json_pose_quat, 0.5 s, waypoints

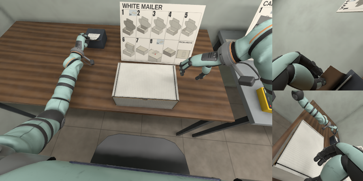R 399 -162 217, 5 0 -100, 32 95 2, 40, tips 13 13 105, 18 66 106, 4 66 106. L 689 352 112, 86 0 -50, -50 0 -86, 0, tips 13 -34 103, 19 -42 105, 4 -42 105. Base. Head 6 54. Camera 130 7 568, 47 6 -88, 10 -100 -1
{"right": {"position": [0.399, -0.162, 0.217], "rotation": [0.026, 0.164, 0.986, 0.006], "gripper": 0.040, "thumb": [0.013, 0.013, 0.105], "index": [0.018, 0.066, 0.106], "middle": [0.004, 0.066, 0.106]}, "left": {"position": [0.689, 0.352, 0.112], "rotation": [0.352, -0.613, 0.612, -0.353], "gripper": 0.000, "thumb": [0.013, -0.034, 0.103], "index": [0.019, -0.042, 0.105], "middle": [0.004, -0.042, 0.105]}, "base": [0.000, 0.000, 0.000], "head": [0.098, 0.949]}

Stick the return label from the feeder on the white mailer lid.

{"right": {"gripper": 0.041, "thumb": [0.013, 0.012, 0.104]}, "left": {"position": [0.679, 0.353, 0.122], "rotation": [0.352, -0.613, 0.612, -0.354], "thumb": [0.013, -0.045, 0.099], "index": [0.017, -0.034, 0.101], "middle": [0.003, -0.038, 0.102]}}
